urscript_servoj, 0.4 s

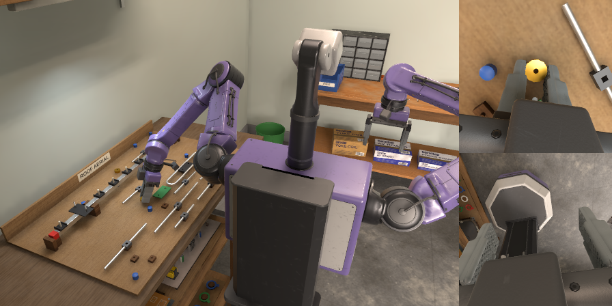R joints 151 51 60 117 -12 -115 95, 380 -189 300, 0 0 -100, 0 -100 0, 94. L joints 129 7 -65 134 75 -29 23, 130 566 38, -24 24 -94, 70 71 0, 23. Torso joints 644. Base. Camera -698 -145 859, 78 35 -52, 40 -92 -1
servoj([2.6307, 0.8970, 1.0555, 2.0426, -0.2040, -2.0036, 1.6607]) # right
rq_move(0) # right
servoj([2.2528, 0.1207, -1.1422, 2.3446, 1.3152, -0.5017, 0.3959]) # left
rq_move(193) # left
set_torso([0.644])
set_base([0.000, 0.000, 0.0000])

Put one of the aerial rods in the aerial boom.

servoj([2.6305, 0.8961, 1.0555, 2.0422, -0.2040, -2.0036, 1.6609]) # right
servoj([2.2541, 0.1469, -1.1207, 2.3378, 1.3313, -0.4685, 0.3678]) # left
rq_move(255) # left
set_base([0.000, 0.000, -0.0001])
